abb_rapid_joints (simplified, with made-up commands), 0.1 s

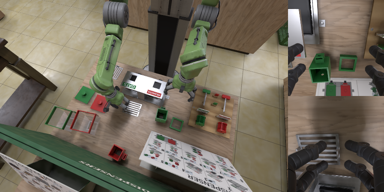R joints -9 7 43 31 37 -95 126, 545 -87 844, 0 15 -99, 0 -99 -15, 27, tips 18 -22 147, 18 22 147, -18 21 146, -18 -22 147. L joints 0 -27 57 78 52 -138 -37, 420 197 957, 0 0 -100, 0 100 0, 102, tips 18 59 147, 18 -59 147, -18 -60 146, -18 59 146. Torso joints 841. Base. Camera 742 152 1575, -37 -17 -91, -34 94 -4
T_ROB_R: MoveAbsJ [-8.8,7.2,42.6,30.7,37.4,-94.6,125.7], v10, fine, tool0;
T_ROB_R: g_MoveTo 27.3;
T_ROB_R: Set_thumb [18.4,-21.6,146.6];
T_ROB_R: Set_index [18.4,21.7,146.6];
T_ROB_R: Set_middle [-18.4,21.4,146.3];
T_ROB_R: Set_ring [-18.4,-21.8,146.5];
T_ROB_L: MoveAbsJ [-0.3,-27.5,57.1,78.5,52.4,-138.1,-37.4], v10, fine, tool0;
T_ROB_L: g_MoveTo 102.1;
T_ROB_L: Set_thumb [18.4,59.1,146.5];
T_ROB_L: Set_index [18.4,-59.0,146.7];
T_ROB_L: Set_middle [-18.4,-59.5,146.5];
T_ROB_L: Set_ring [-18.4,59.0,146.4];
Set_torso [840.9];
Set_base [0.0,0.0,0.0];

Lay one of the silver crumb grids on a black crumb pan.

T_ROB_R: MoveAbsJ [-9.0,9.2,39.8,29.7,36.6,-92.5,123.8], v150, fine, tool0;
T_ROB_R: g_MoveTo 27.6;
T_ROB_R: Set_thumb [18.4,-21.7,146.6];
T_ROB_R: Set_index [18.4,22.4,146.9];
T_ROB_R: Set_middle [-18.4,21.5,146.8];
T_ROB_R: Set_ring [-18.4,-21.5,147.0];
T_ROB_L: MoveAbsJ [-0.3,-27.2,57.0,78.2,52.4,-138.1,-37.4], v20, fine, tool0;
T_ROB_L: g_MoveTo 102.3;
T_ROB_L: Set_index [18.4,-58.9,146.7];
T_ROB_L: Set_middle [-18.4,-59.4,146.5];
T_ROB_L: Set_ring [-18.4,59.3,146.3];
Set_base [-0.1,0.0,0.0];
